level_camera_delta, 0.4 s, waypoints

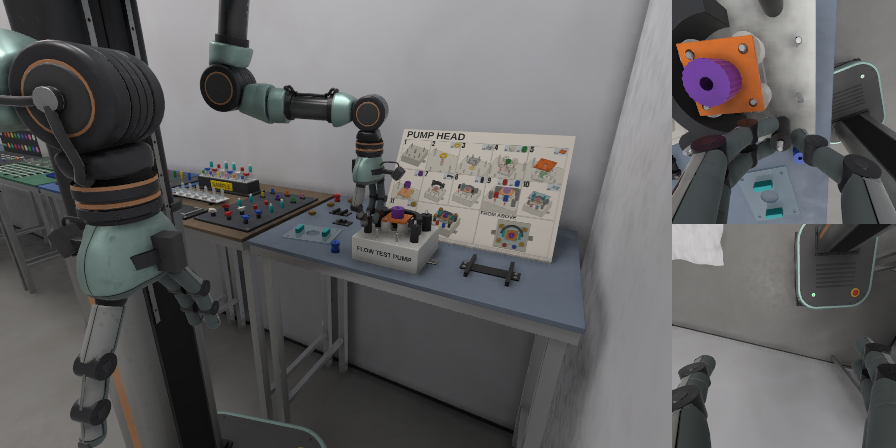R -172 237 270, 0 100 0, 23 0 97, 126, tips 0 -75 146, 12 74 147, -12 74 147. L 69 278 772, 0 100 4, -62 3 -78, 11, tips 0 15 145, 12 -13 146, -12 -14 147. Base. Camera 374, -1 35 94, 100 2 0

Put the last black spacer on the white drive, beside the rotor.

R500500500500500500500 L501499501500500500508t500504500i500495500m500496500
